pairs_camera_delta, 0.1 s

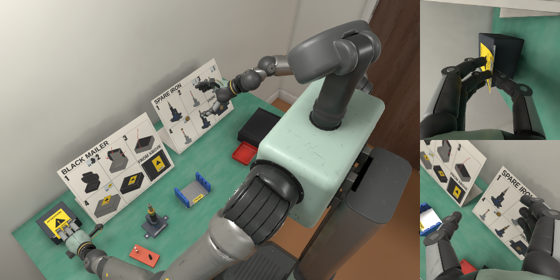R -31 -160 1281, -78 26 57, -6 -94 35, 104, tips 0 -62 145, 23 60 146, 0 61 147, -23 60 147. L -542 346 1190, -70 -25 67, 27 77 57, 0, tips 0 9 145, 23 -15 147, 0 -4 144, -23 -14 147. Base. Camera 1232, 0 -63 -78

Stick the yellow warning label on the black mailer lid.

R: position x=+1 y=+0 z=-1 grip=-1 thumb thumb_x=+0 thumb_y=+0 thumb_z=+0 index index_x=+0 index_y=+0 index_z=+0 middle middle_x=+0 middle_y=+0 middle_z=+0 ring ring_x=+0 ring_y=+0 ring_z=+0 | L: position x=+4 y=-15 z=-24 rotation rx=+0.5 ry=-0.4 rz=+0.4 thumb thumb_x=+0 thumb_y=-5 thumb_z=-2 index index_x=+0 index_y=+0 index_z=+0 middle middle_x=+0 middle_y=+7 middle_z=-4 ring ring_x=+0 ring_y=+0 ring_z=+0 | base forward=+0 left=+0 turn_left=+0.0
